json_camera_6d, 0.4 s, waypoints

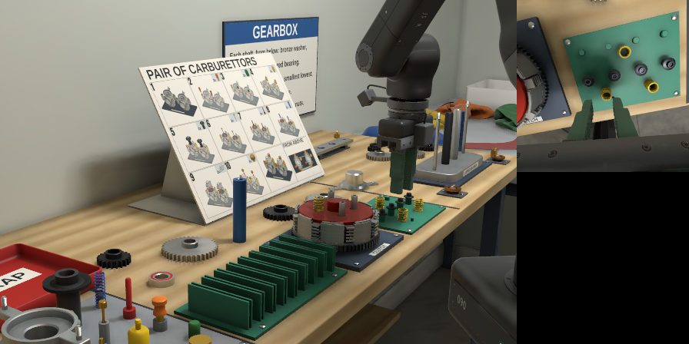R 251 22 1202, -2 97 25, 65 -18 73, 26. Base. Camera 394, 1 -97 -26
{"arm": {"position": [0.251, 0.022, 1.202], "rotation": [-0.756, -0.177, 0.630, 0.654, -0.180, 0.734], "gripper": 0.026}, "base": [0.000, 0.000, 0.000]}

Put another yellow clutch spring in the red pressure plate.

{"arm": {"position": [0.257, 0.066, 1.216], "rotation": [-0.725, -0.184, 0.664, 0.689, -0.177, 0.703], "gripper": 0.026}, "base": [0.000, 0.000, 0.000]}
